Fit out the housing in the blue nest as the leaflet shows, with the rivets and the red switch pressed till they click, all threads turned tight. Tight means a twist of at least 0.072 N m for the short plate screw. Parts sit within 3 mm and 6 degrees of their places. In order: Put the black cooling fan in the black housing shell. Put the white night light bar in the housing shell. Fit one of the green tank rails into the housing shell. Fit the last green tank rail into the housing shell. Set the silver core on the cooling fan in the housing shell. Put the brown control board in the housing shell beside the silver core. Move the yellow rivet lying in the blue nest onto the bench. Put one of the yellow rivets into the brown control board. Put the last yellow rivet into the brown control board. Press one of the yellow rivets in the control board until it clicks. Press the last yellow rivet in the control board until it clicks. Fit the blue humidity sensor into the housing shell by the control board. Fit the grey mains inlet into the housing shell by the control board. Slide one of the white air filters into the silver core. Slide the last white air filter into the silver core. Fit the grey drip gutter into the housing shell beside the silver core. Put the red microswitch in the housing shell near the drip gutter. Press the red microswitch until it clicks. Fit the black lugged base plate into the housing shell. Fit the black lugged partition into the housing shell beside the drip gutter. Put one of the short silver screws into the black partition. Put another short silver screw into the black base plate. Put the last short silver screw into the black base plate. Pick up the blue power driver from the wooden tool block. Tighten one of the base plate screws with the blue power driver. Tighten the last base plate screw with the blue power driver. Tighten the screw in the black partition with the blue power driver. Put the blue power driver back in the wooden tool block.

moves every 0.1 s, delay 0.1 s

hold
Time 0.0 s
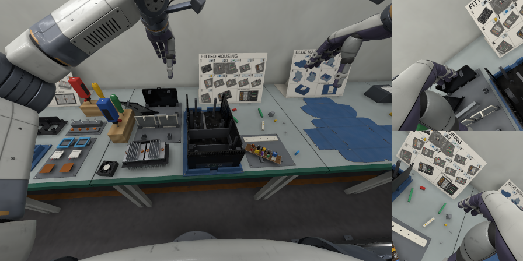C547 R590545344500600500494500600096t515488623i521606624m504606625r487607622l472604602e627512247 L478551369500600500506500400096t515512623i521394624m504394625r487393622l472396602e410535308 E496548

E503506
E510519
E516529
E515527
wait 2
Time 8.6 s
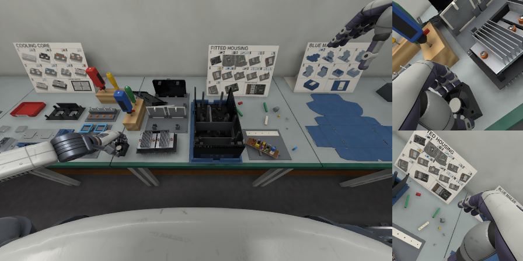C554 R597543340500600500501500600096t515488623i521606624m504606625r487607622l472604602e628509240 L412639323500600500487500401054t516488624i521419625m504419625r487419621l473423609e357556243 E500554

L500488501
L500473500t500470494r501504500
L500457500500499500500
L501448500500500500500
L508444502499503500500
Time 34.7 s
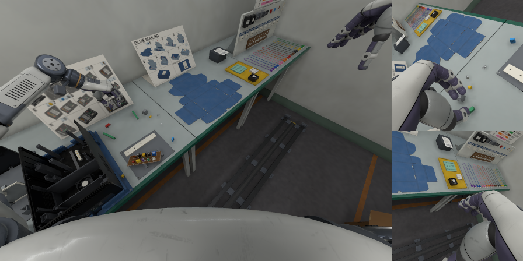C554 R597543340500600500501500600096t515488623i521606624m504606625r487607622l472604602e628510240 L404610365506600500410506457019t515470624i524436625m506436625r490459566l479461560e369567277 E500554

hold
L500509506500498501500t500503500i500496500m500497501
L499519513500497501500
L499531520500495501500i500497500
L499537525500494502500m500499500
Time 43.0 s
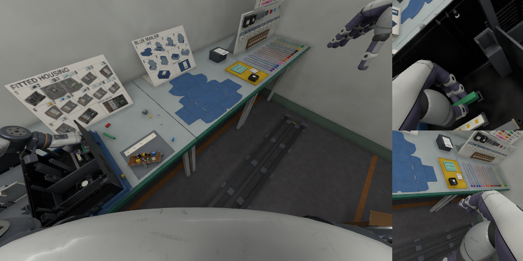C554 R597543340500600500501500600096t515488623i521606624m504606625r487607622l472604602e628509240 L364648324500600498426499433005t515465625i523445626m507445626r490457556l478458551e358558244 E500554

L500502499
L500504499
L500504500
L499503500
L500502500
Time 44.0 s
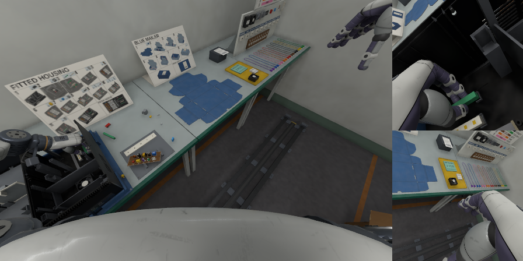C554 R597543340500600500501500600096t515488623i521606624m504606625r487607622l472604602e628509240 L364650324503600501427503432005t515465625i523445626m507445626r490457556l478458551e358558244 E500554

hold
L499501500
L500501499
L500502500
hold
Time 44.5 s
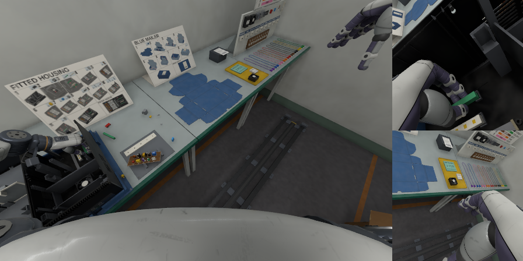C554 R597543340500600500501500600096t515488623i521606624m504606625r487607622l472604602e628509240 L364650324503600501427503432005t515465625i523445626m507445626r490457556l478458551e358558244 E500554

L501502500
hold
Lt503481493m498510495
hold
hold
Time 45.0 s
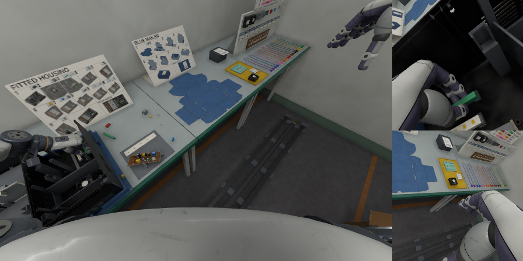C554 R597543340500600500501500600096t515488623i521606624m504606625r487607622l472604602e628509240 L364651324503600501427503432005t515465625i523445626m506445626r490457556l478458551e358559244 E500554

Lt502490497i499505498m500505498
Lt501500500i501500500m501500500
Lt500502500i500498500m501498500
Lt500504500i500496500m501496500
Lt500506500i500491500m500492500r500501502l500501501
Lt500506500i500493500m500493500r500503503l501503503
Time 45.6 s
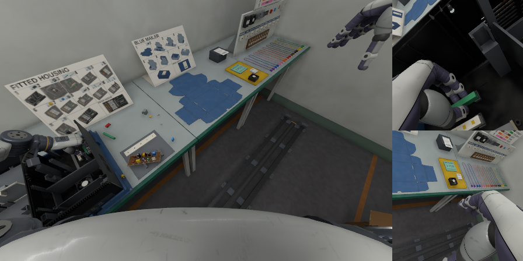C554 R597543340500600500501500600096t515488623i521606624m504606625r487607622l472604602e628509240 L364651324503600501427503432008t515467625i524443626m506444626r490457556l478458551e358559244 E500554

Li500497500m500496500r500502506l500501504
Lt500503500r500501504l500501503
L500497501m500499500r500500503l500499504
L500490501t501502500r500500502l501501504
L500478501t501499500r500500502l501501504
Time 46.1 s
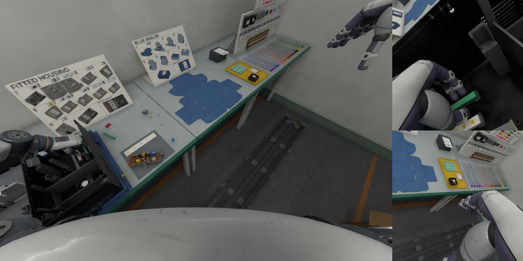C554 R597543340500600500501500600096t515488623i521606624m504606625r487607622l472604602e628509240 L364651324503600501427503432019t515471624i524437626m506438626r490460561l478460555e358559244 E500554

L500466500t500497500m500498500r500500502
L500456500r500500502
L500447500r500500502
L500443500t500499500
L501442500m501499500e500487482
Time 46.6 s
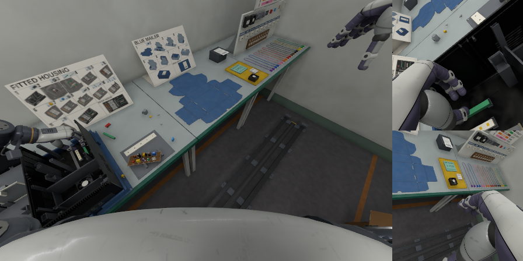C554 R597543340500600500501500600096t515488623i521606624m504606625r487607622l472604602e628509240 L364633324503600501427503432017t515470624i524437626m506437625r490460565l479461560e357551238 E500554

L500450500
L500460500m500501500
L499476500
L500489500
hold
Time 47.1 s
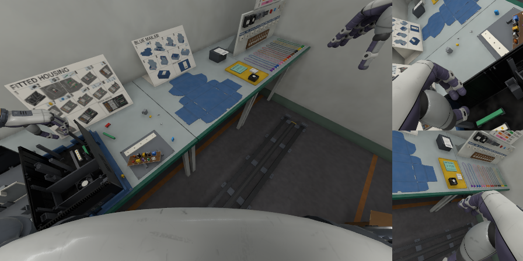C554 R597543340500600500501500600096t515488623i521606624m504606625r487607622l472604602e628509240 L364611324503600501427503432017t515469624i524437626m506437625r490460566l479461560e357546232 E500554

hold
hold
L501501502500496499500t500511500i500489500m500489500
L503501505500491499500t500523500i500480500m500477500
L505500507500486500500t500533500i500467499m500469500
L506499509500483501500t500526500i500473500m500474500
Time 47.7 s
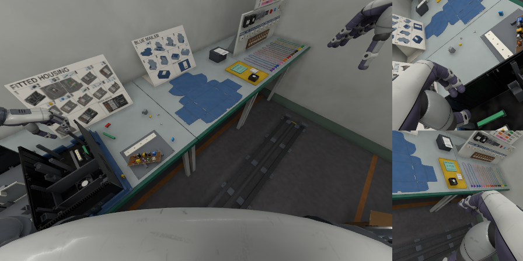C554 R597543340500600500501500600096t515488623i521606624m504606625r487607622l472604602e628509240 L365610325504600501430503428038t515480625i524427626m506426626r490460566l479461560e358546232 E500554

L506499510500481501500t500515499i500484499
L506500510500480500500
L506500510500480500500
L506500510500479500500t500501500
L507500510500480500500
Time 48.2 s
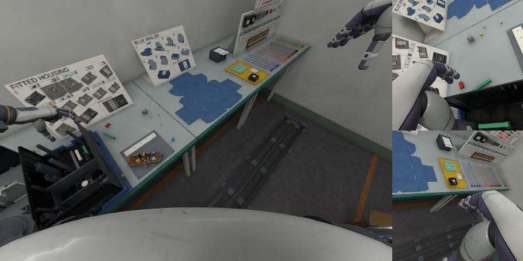C554 R597543340500600500501500600096t515488623i521606624m504606625r487607622l472604602e628509240 L367610330502600501457502410090t515505624i524400625m506400626r490460566l479461560e358543230 E500554

L507500510500480500500
L507499511500480500500
L506500511500479500500
L506501510499479500500
L506503510499480500500
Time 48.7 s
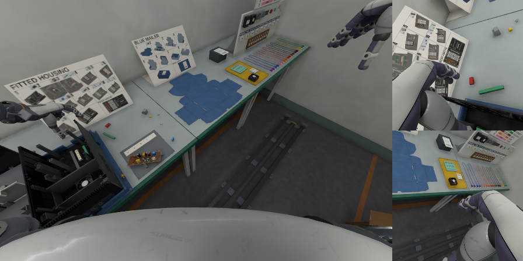C554 R597543340500600500501500600096t515488623i521606624m504606625r487607622l472604602e628509240 L371610335502600502490502400091t515506624i524400625m506400626r490460566l479461560e358542231 E500554

L506504510500480500500
L507506511500480500500
L507508511500479500500
L507510510499479500500
L506512510499479500500
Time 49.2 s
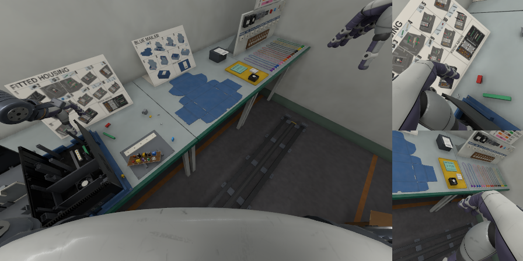C554 R597543340500600500501500600096t515488623i521606624m504606625r487607622l472604602e628509240 L374612340501600501525501403091t515506624i524400625m506400626r490460566l479461560e357548237 E500554

L506512511500480500500
L506513511500480501500
L507513510499480501500e504522526
L507514510499479500500
L506513511500480500500
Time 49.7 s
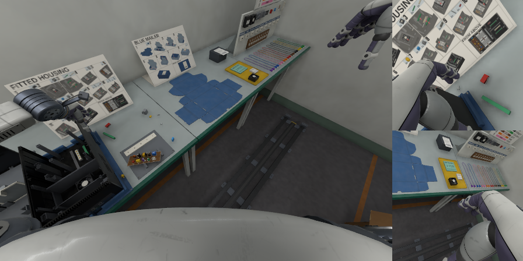C554 R597543340500600500501500600096t515488623i521606624m504606625r487607622l472604602e628509240 L377619345500600501557500418091t515506624i524400625m506400626r490460566l479461560e358559248 E500554

L506515510499480500500
L506515510499480500500
L507516510499480500500
L507520510500481500500
L506531508500484500500
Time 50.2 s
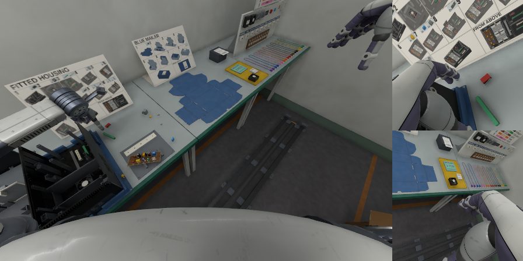C554 R597543340500600500501500600096t515488623i521606624m504606625r487607622l472604602e628509240 L380626350501600500582499442091t515506624i524400625m506400626r490460566l479461560e363570261 E500554

L504540506499488500500
L502540503
L500530501500498501500
L500517499
hold
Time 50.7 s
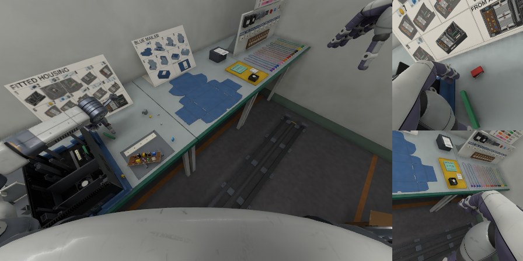C554 R597543340500600500501500600096t515488623i521606624m504606625r487607622l472604602e628509240 L382641353501600499591499458091t515506624i524400625m506400626r490460566l479461560e368580268 E500554

L500500500
hold
hold
hold
L497508497
L495516494
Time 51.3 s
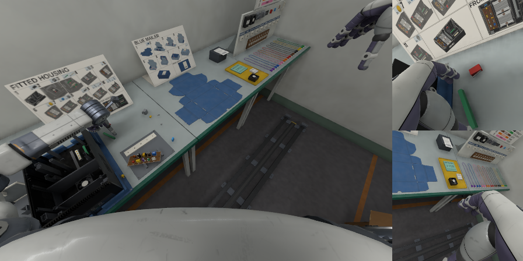C554 R597543340500600500501500600096t515488623i521606624m504606625r487607622l472604602e628509240 L382644353500600500591500458091t515506624i524400625m506400626r490460566l479461560e368581268 E500554

L494520493e498500495
L496517496
L498514498
L500513499
L501508500
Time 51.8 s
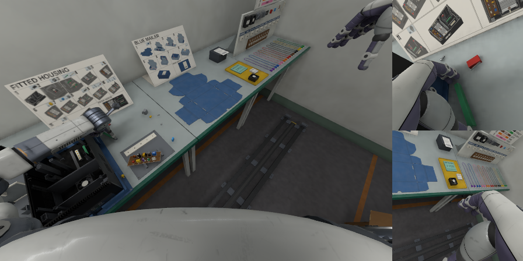C554 R597543340500600500501500600096t515488623i521606624m504606625r487607622l472604602e628509240 L380652350500600500591500458091t515506624i524400625m506400626r490460566l479461560e368582266 E500554

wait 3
Lt500495500i500505500m500505500
hold
Lt500496500i500505500
L500501500t500496500i500505500m500505500
Lt500496500i500505500m500505500
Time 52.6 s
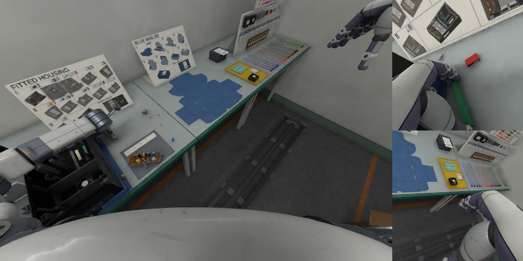C554 R597543340500600500501500600096t515488623i521606624m504606625r487607622l472604602e628509240 L380653351500600500591500458082t515501625i524405625m506402625r490460566l479461560e369582267 E500554

Lt500496500i500505500m500505500
Lt500496500i500505500m500506500
Lt500501500i500505500m500501501
Li500505500
Li500505500
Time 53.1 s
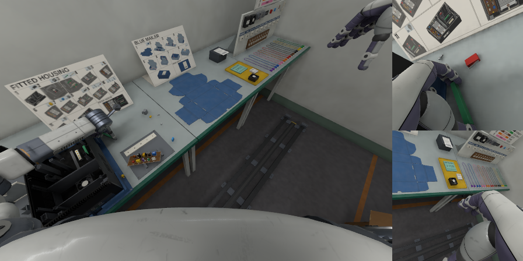C554 R597543340500600500501500600096t515488623i521606624m504606625r487607622l472604602e628509240 L380653351500600500591500458074t515498624i524413625m506405625r490460566l479461560e369582267 E500554

Li500505500
Li500505500
Li500505500
Li500505500
Li500505500
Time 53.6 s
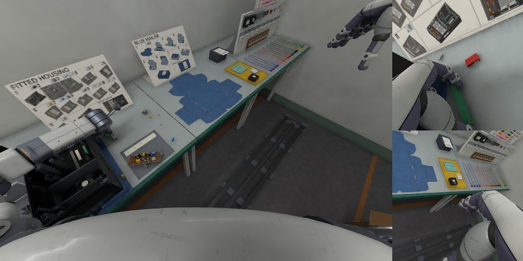C554 R597543340500600500501500600096t515488623i521606624m504606625r487607622l472604602e628509240 L380653351500600500591500458071t515499624i524421625m506405625r490460566l479461560e368582267 E500554

Li500505500
Li500505500
Li500505500
Li500505500
Li500505500
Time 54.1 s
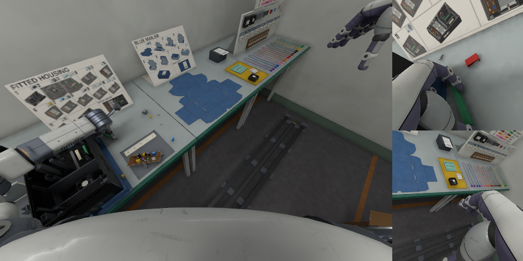C554 R597543340500600500501500600096t515488623i521606624m504606625r487607622l472604602e628509240 L380653351500600500591500458068t515499625i524428625m506405625r490460566l479461560e368582267 E500554

Li500505500
Li500506500
Li500506500
Li500506500
Li500506500
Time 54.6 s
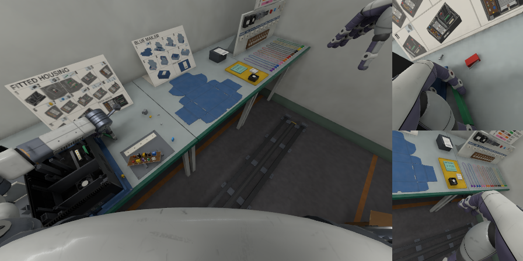C554 R597543340500600500501500600096t515488623i521606624m504606625r487607622l472604602e628509240 L380653351500600500591500458063t515499625i524436626m506405626r490460566l479461560e368582267 E500554

Li500507500
Li499507500
Li499508500
Lt500496500i499504498m500501499
Lt500487500i499507496m500506499r500499498l500499498
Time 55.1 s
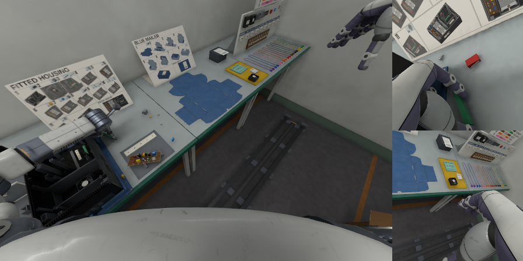C554 R597543340500600500501500600096t515488623i521606624m504606625r487607622l472604602e628509240 L380653351500600500591500458059t515499625i524444627m506405626r490460566l479461560e368582267 E500554

Lt501480500i498508496m500510500r500500497l501500497
Lt501479499m500513499r500500497l501500497
L500499500t501480499i499505499m500515500r500500497l501499497
L499496500m500517499r500500497l501500497
L499492501r500500497l500500498
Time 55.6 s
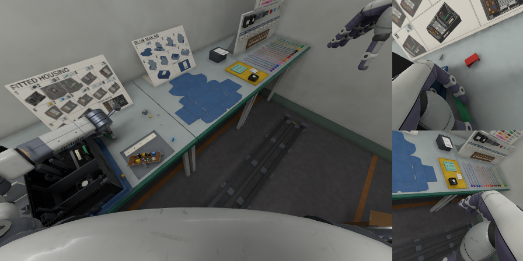C554 R597543340500600500501500600096t515488623i521606624m504606625r487607622l472604602e628509240 L380653351500600500591500457051t515494625i523452624m506405625r490460562l479461556e368582267 E500554

L500489501t500481499r500500497l500500498
L500491500
Li499502500r500499498l500499498
hold
L500500500
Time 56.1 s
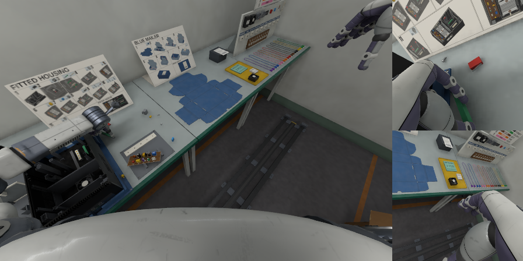C554 R597543340500600500501500600096t515488623i521606624m504606625r487607622l472604602e628509240 L380650351500600500591500458050t515494625i523453624m506405625r490460558l479460553e368581266 E500554

Li500501499r499499499l500499499
L500497500
L500487500
L500474500r500498499
L500459500
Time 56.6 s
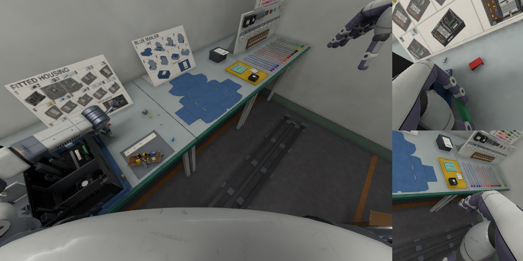C554 R597543340500600500501500600096t515488623i521606624m504606625r487607622l472604602e628509240 L380648350500600500591500458050t515494625i523453624m506405625r490459557l478459551e368580266 E500554

L500453501500501499500
L497471502502503498500
L495500502503504496500t500481498i500499500
L495530501503503497500
L497545501e503511499
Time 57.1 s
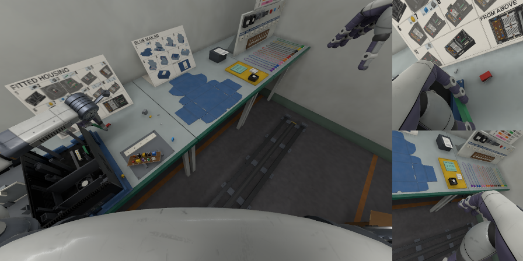C554 R597543340500600500501500600096t515488623i521606624m504606625r487607622l472604602e628509240 L379634351503600502589499455050t515493625i523452624m506404625r490457556l478459551e364575263 E500554

L500545501e506514504
L500535500e505511504
L501523499
L500513499
L500505500
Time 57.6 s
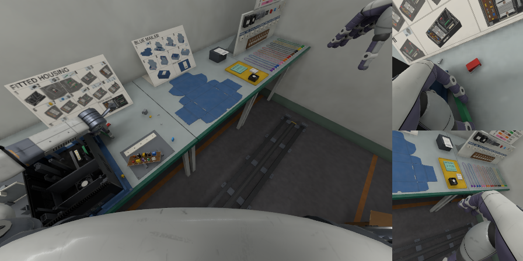C554 R597543340500600500501500600096t515488623i521606624m504606625r487607622l472604602e628509240 L378652351504600503589498454050t515493624i523452624m506404625r490457556l478459551e367580264 E500554

Lt499482499m501514499
hold
hold
hold
Lt500487500m500511500
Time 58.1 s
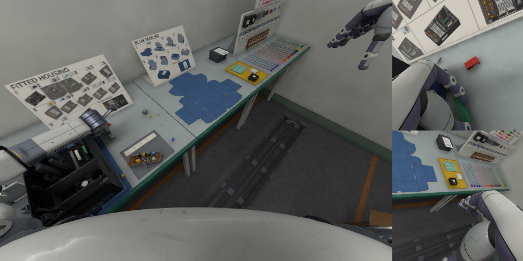C554 R597543340500600500501500600096t515488623i521606624m504606625r487607622l472604602e628509240 L378653352504600504589499454050t514493624i523452624m506404625r490457556l478459551e367581264 E500554

Lt500496500m500504500
Lt500501500i500499500m500499500
Lt500503500i500496500m500497500
Lt500505500i501494500m500495500
Lt501515499i502468501m500489500r500502503l500501502
Li501455501m501488500r500503504l501502505
Lt501505500i501462501m501490500r500501505l500501504
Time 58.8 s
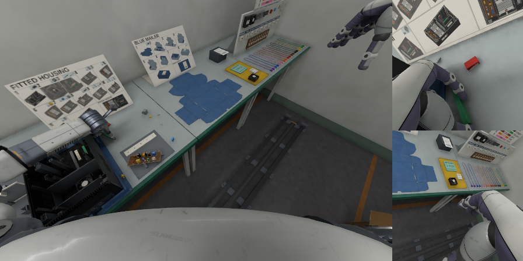C554 R597543340500600500501500600096t515488623i521606624m504606625r487607622l472604602e628509240 L378653352504600504589499454067t514501624i524440625m506398625r490458557l478459552e367581264 E500554

Lt501498501i499480500r500501503
Lt500496501m500498501r500500502l500500502
Lm500500501r500500502
L499496500t500499500m500502501r500500502
L499490500r500500502l500500502
